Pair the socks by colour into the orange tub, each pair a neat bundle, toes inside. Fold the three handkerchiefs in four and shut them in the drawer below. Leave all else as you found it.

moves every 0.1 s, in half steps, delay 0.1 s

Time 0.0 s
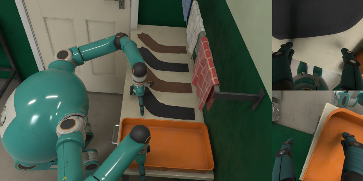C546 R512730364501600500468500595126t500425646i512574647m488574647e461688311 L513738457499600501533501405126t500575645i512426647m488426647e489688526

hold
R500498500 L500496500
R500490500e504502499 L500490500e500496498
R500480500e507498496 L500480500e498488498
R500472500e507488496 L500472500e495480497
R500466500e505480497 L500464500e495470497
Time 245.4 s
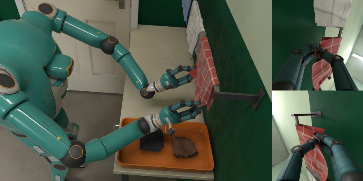C546 R563656385577436496563577497000t500495646i512503647m488502647e455681349 L567661437577436495436423504000t500504646i512495647m488497648e476670491

R486504499501502512500 L484496501501500514500
R478504501501502522500 L474496503501500520500e511484557
R472504502502500528500 L468494504501500526500
R468502500502498528500 L466492504502500528500i500517491
R466502500502500528500 L464494502502500528500
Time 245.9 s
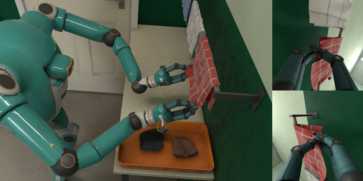C546 R556657385589455494545589498000t500495646i512502647m488502647e449682340 L560660438589455495455411503000t500504646i512496646m488497647e478667506

R466502502502500530500 L464494502502500528500
R466500502502500530500e486474463 L464492504502500530500
R466498500500500528500 L462492504502500530500
R464500500502500528500 L462492502502500528500
R464498500502500530500 L464490502502500528500
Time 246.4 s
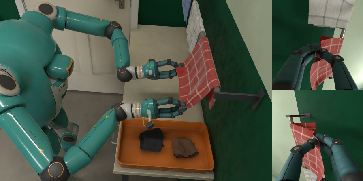C546 R546658386598481494519598499000t500495646i512502647m488502647e444676330 L549659439598482494482402501000t500504646i512496646m488497647e478663515

R464498502502500530500 L462492502502500528500
R462498502502500530500 L462492502502500528500
R462500502502500530500 L462492502502500528500
R460496502502500530500 L460492502502500528500e504476504
R460494502502500530500 L460492502502500530500
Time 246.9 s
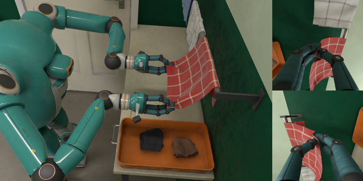C546 R535657386599509494491600501000t500495646i512502647m488502647e444666325 L538657440599509494509400500000t500504646i512496646m488498647e479658518

R460494502502500530500 L458492502502500530500
R458494502502500530500 L458492502502500530500
R458492502502500530500 L458492502502500528500
R458490502502500528500 L458492502502500528500
R460492502500500526500 L460492502503500526500
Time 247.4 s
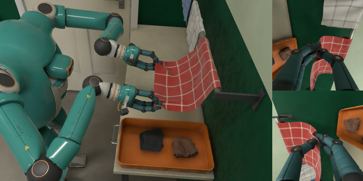C546 R523656387593536494464593502000t500495646i512502646m488501647e444656322 L526655440593536494536407498000t500504646i512496646m488498647e480654516

R466492502499500524500 L466492502503500522500
R474494501501500518500 L476496501501498518500
R482494501501500512500 L482498501501500512500
L490498501500500506500
R498500500500500502500 L498498500
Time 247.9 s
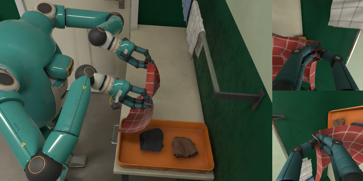C546 R518655387588547495454589502000t500495646i512502646m488501647e446650322 L521655441588547494547412497000t500504646i512496646m488498647e481651514

hold
hold
hold
hold
hold
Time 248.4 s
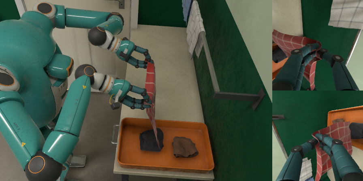C546 R518655387588547495453588503000t500495646i512502646m488501647e445650322 L521655441588547495547412497000t500504646i512496646m488498647e481651513

hold
hold
hold
hold
hold
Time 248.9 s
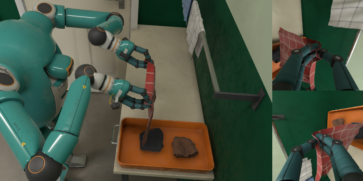C546 R518655387588547495453588503000t500495646i512502646m488501647e445650322 L521655441588547495547412497000t500504646i512496646m488498647e481651513

hold
hold
hold
hold
hold
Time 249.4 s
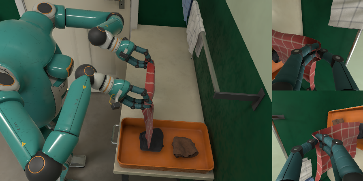C546 R518655387588547495453588503000t500495646i512502646m488501647e445650322 L521655441588547495547412497000t500504646i512496646m488498647e481651514

hold
hold
hold
hold
hold
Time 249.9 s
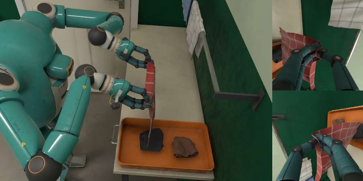C546 R518655387588547495453588503000t500495646i512502646m488501647e445650322 L521655441588547495547412497000t500504646i512496646m488498647e481651514

hold
hold
hold
hold
hold
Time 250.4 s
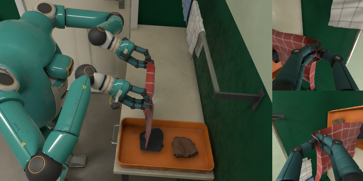C546 R518655387588547495453588503000t500495646i512502646m488501647e445650322 L521655441588547495547412497000t500504646i512496646m488498647e481651514

hold
hold
hold
hold
hold
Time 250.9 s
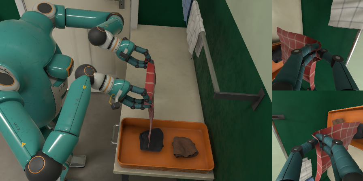C546 R518655387588547495453588503000t500495646i512502646m488501647e445650322 L521655441588547495547412497000t500504646i512496646m488498647e481651514

hold
hold
hold
hold
hold
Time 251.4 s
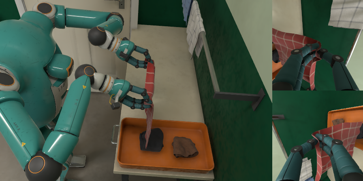C546 R518655387588547495453588503000t500495646i512502646m488501647e445650322 L521655441588547495547412497000t500504646i512496646m488498647e481651514

hold
hold
hold
hold
hold
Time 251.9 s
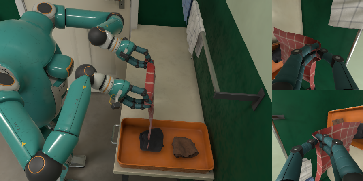C546 R518655387588547495453588503000t500495646i512502646m488501647e445650322 L521655441588547495547412497000t500504646i512496646m488498647e481651514

hold
hold
hold
hold
hold
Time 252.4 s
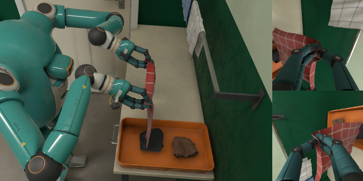C546 R518655387588547495453588503000t500495646i512502646m488501647e445650322 L521655441588547495547412497000t500504646i512496646m488498647e481651514

hold
hold
R501498514500500502500 L501500514500500502500
R502498532 L502500532
R503500550500500502500 L503500550500500502500
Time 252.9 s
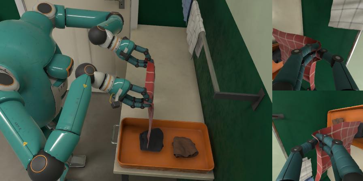C546 R518655391588548495453588503000t500495646i512502646m488501647e449651325 L521655444588547495547412497000t500504646i512496646m488498647e480652517

R504502562500500504500 L504500562500500504500
R504500564500500504500 L504500566500500504500
R504500564500500504500 L504502564500500504500
R502500564500500504500 L502502562500500504500
R502500562500500504500 L502502562500500506500
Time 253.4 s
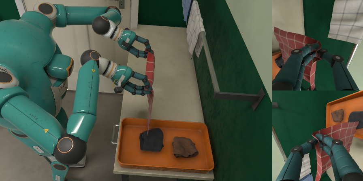C546 R519655408586551495449586503000t500495646i512502646m488501647e462651341 L522655461586551495550414497000t500504646i512496646m488498647e475652534

R501502560500500504500 L504502562e473506556
R503504560500500504500 L503502560500500504500e469508554
R503504560500500506500e527476553 L503504560500500506500
R501502560e523454547 L503504558500500504500
R501512558500500506500e519460545 L501512558500500506500
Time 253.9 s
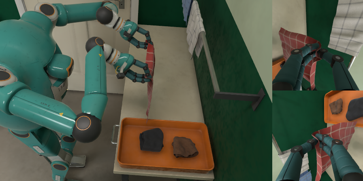C546 R520656425584554495446584503000t500495646i512502646m488501647e470645356 L523656478584555495554416497000t500504646i512496646m488498647e466653550

R503516556500498508500e517482549 L501516558500500506500
R503524554500498508500 L503526556500500506500
R501532552500500508500 L503532552500500508500
R501530548500500506500 L503530548502500506500
R500530542500500504500 L502530540502500506500
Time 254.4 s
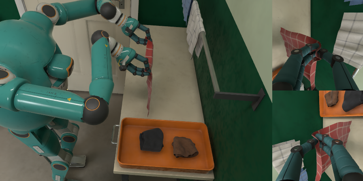C546 R520664441580560495440580503000t500495646i512502646m488501647e474645370 L523664494580560495560420496000t500504646i512496646m488498647e455654563

R500524530500500504500 L502524530
R501516520 L501516520500500502500
R501508510 L501508510
hold
L500500500
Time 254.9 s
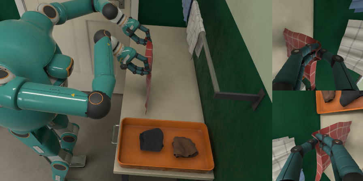C546 R520667445579561495439579503000t500495646i512502646m488501647e475646375 L523667498579561495561421496000t500504646i512496646m488498647e450654566

hold
hold
hold
hold
hold
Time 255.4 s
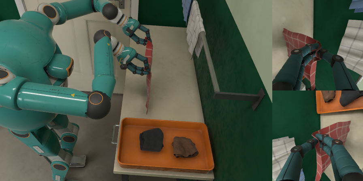C546 R520667445579561495439579503000t500495646i512502646m488501647e475646375 L523667498579561495561421496000t500504646i512496646m488498647e450654566

hold
hold
R490500499 L488504501
R480500499e500488496 L478510503
R480500499e502480496 L480518503
R490502501e502484496 L492522502
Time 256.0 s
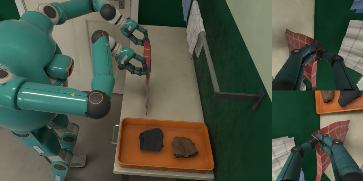C546 R517667445579561495439579503000t500495646i512502646m488501647e475644374 L520670498579561495561421496000t500504646i512496646m488498647e448655568

R512514499e500498496 L512528499
R532522498 L532526498
R538528498 L540530498
R538530498 L538530498500498502500
R536528498502500502500 L536528498
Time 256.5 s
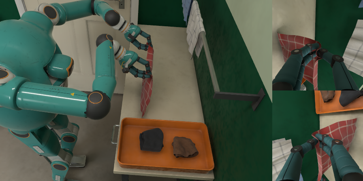C546 R525674444579562495438579504000t500495646i512502646m488501647e474646373 L528678498578562496562422496000t500504646i512496646m488498647e450660566

R534528498 L534528496500500502500
R532530498500498502500 L532530496
R530530498 L532528498
R530530498500500502500 L532530498500500502500
R530532498 L532530498
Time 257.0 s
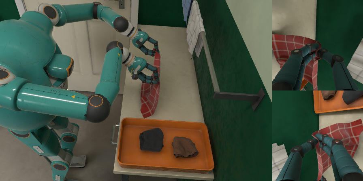C546 R534682444577563495437577504000t500495646i512502646m488501647e474650373 L538686497577563496563423496000t500504646i512496646m488498647e452664562

R530532498500500502500e498526506 L532530498
R530532498e496528506 L530530498500500502500
R532532498500500502500 L530532498
R532530500502500502500 L532530498498500502500
R532534500502500504500 L532534498
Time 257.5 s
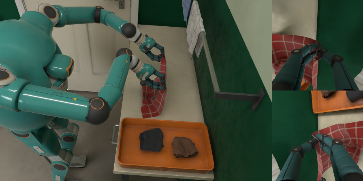C546 R543691443576565495435576504000t500495646i512502646m488501647e473655375 L546695497576565496565424497000t500504646i512496646m488498647e455668557

R534534498 L534532498500500502500
R532534498500498502500 L532532498
R528534498500498502500 L528534498500500504500
R518534499500500502500 L520536499
R510538499500500502500 L512538497500500502500
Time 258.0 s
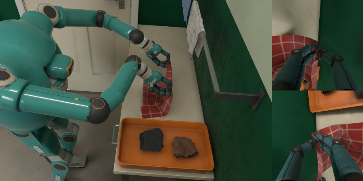C546 R551701443574567496433575504000t500495646i512502646m488501647e473659379 L554705496574567496567426496000t500504646i512496646m488498647e458671553

R504542500500500504500 L506542500500500502500e497524490
R500544500 L504542500500500502500e495524490
R496540500500500502500 L498540500
R490534501500500502500 L494534500500500502500
R476534501 L482532501
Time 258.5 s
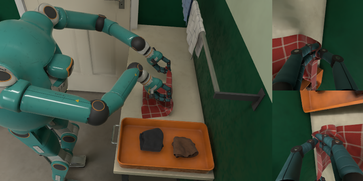C546 R550711443573568495432573504000t500495646i512502646m488501647e472664380 L554715496573568496568427496000t500504646i512496646m488498647e457676551

R468532504500500502500 L470530502500500502500
R464530502500500502500 L466528502500500502500
R464530502 L468528504500500502500
R468530502500500502500 L470528504500500502500
R470532502500500504500 L474530501500500502500
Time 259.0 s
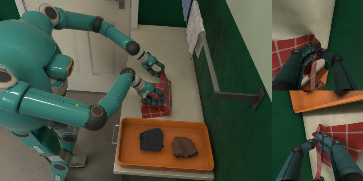C546 R541720443572569496431572504000t500495646i512502646m488501647e470670378 L545723497572569496569428496000t500504646i512496646m488498647e452680554

R472528502 L476528501500500504500
R476524501 L480522501
R484518501 L486516501
R488514501500500502500 L490512501
L494506500
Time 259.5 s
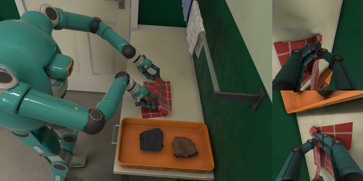C546 R535726444571571496430571504000t500495646i512502646m488501647e468674377 L540729497571571496570429496000t500504646i512496646m488498647e449682555

R498502500
hold
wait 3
R510488499 L508488500
R520476499 L516474499
R528462498500500498500 L524460499500500498500
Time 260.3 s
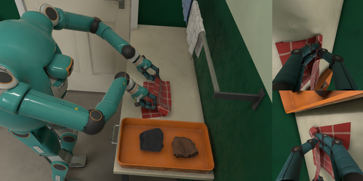C546 R536725444571571496429571504000t500495646i512502646m488501647e469672377 L541727497571571496570429496000t500504646i512496646m488498647e450681555

R530452498 L524450499
R522444499500500498500 L516442499
R510446495 L508442500e512480503
R500442500 L500440500500500498500
R496440500 L492440500
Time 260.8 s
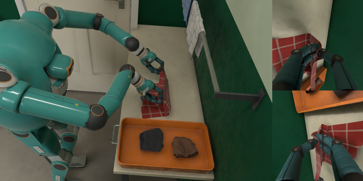C546 R541711443571570496430572504000t500495646i512501646m488501647e472665376 L545713497571570496570428496000t500504646i512496646m488498647e454675555

R492438500 L488436501
R490440499 L484440501
R486442501 L482442499
R484444501 L482442501
R482446501 L478444501
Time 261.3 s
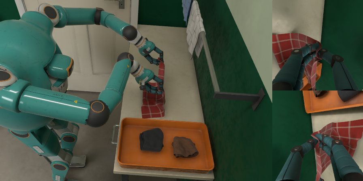C546 R538694444572570496430572504000t500495646i512501646m488501647e473656375 L541696497572569496569428496000t500504646i512496646m488498647e455667559

R478446501 L474446501
R470448502 L470448502
R466446502 L464448502
R462448502 L460450504
R458452502 L458454502
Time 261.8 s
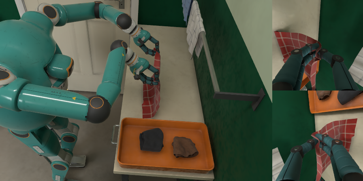C546 R530679444572570496430572504000t500495646i512501646m488501647e474649374 L533681498572569496569428496000t500504646i512496646m488498647e454659563

R456458503 L456456503
R454460503 L454460503
R452462503e500460500 L454464503e489482511
R452468503498500500500e500440498 L452470505e489484511
R456474503e500440500 L452476505e487482513
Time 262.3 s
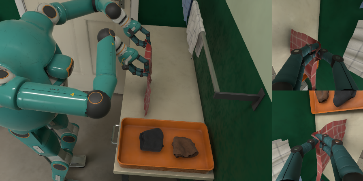C546 R516667445572569496431572504000t500495646i512501646m488501647e475639374 L519668498572569496569428497000t500504646i512496646m488498647e450653566

R458482500e498454500 L458484502502500502500e489484511
R468484500e498462502 L468486502e492488506
R478490501e498472502 L478490501
R488500501e500488502 L488498501
hold
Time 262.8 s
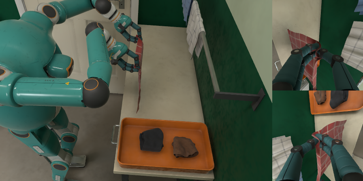C546 R508663445572570496431572504000t500495646i512501646m488501647e474630374 L511665499572569496569428496000t500504646i512496646m488498647e448650568

R500500500500500500500
hold
hold
hold
hold
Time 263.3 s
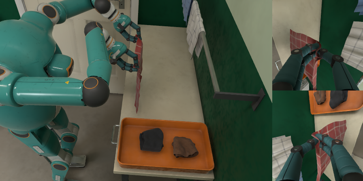C546 R508663445572569496431572504000t500495646i512501646m488501647e474630374 L511665499572570496569428496000t500504646i512496646m488498647e448650568

hold
hold
hold
hold
hold
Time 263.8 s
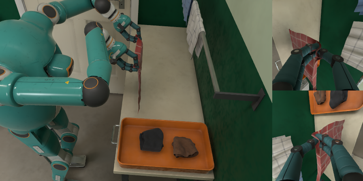C546 R508663445572570496431572504000t500495646i512501646m488501647e474630374 L511665499572570496569428496000t500504646i512496646m488498647e448650568

hold
R508510500e498492498 L508510500
R518520499e498484496 L518520499
R530528498e500496494 L530528498
R540534498 L540532498
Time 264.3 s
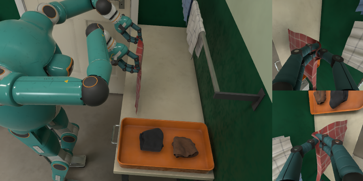C546 R512667445572569496431572504000t500495646i512501646m488501647e474629373 L515669499571570496570428496000t500504646i512496646m488498647e449652568

R546532497 L548530497
R550526497 L552526497
R552524497 L552524497
R552524497 L552522497
R552524497e502528502 L552522497
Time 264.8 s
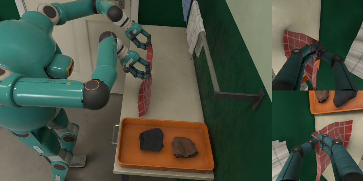C546 R524674444572570496431572504000t500495646i512501646m488501647e475633373 L527676498571570496570428496000t500504646i512496646m488498647e453657563

R550526497e502530504 L552524497
R546530499 L548530495
R544534499 L544532497
R542538498 L542538498
R540540498 L540540498
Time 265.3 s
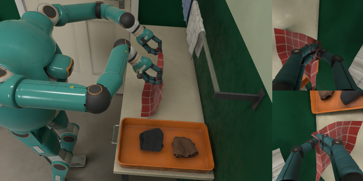C546 R538683444572569495431572504000t500495646i512501646m488501647e475640375 L541684497572570496570428496000t500504646i512496646m488498647e457662558

R538542498 L540542498
R540542498 L540542498
R538544498 L540542498
R538542498502500500500 L538540498
R534536498 L534536496
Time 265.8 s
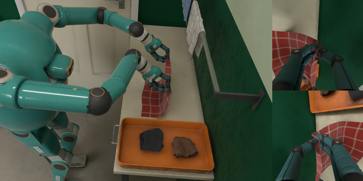C546 R550695443572570496431572504000t500495646i512501646m488501647e475647379 L553697497572570496570428496000t500504646i512496646m488498647e460667552

R528532498 L528532498
R520526501 L522524499
R514516499 L516516499
R508508500 L506510500498500500500
L502502500
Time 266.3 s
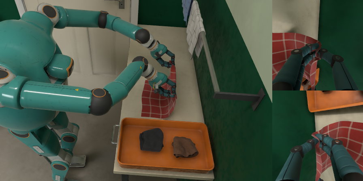C546 R555701442572569496431572504000t500495646i512501646m488501647e475651382 L558703496572570496569428496000t500504646i512496646m488498647e462670549

hold
hold
hold
hold
hold
